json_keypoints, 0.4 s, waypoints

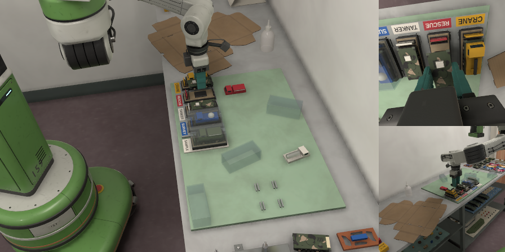R 527 287 89, 0 -1 -100, -42 91 -1, 38. Base. Camera 802 -723 935, -22 67 -71, 97 23 -8
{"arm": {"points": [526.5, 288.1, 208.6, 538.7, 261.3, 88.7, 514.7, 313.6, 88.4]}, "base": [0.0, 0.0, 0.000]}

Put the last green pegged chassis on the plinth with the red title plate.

{"arm": {"points": [525.3, 286.0, 184.0, 533.9, 262.4, 64.1, 516.5, 308.0, 63.8]}, "base": [-0.1, 0.0, 0.000]}
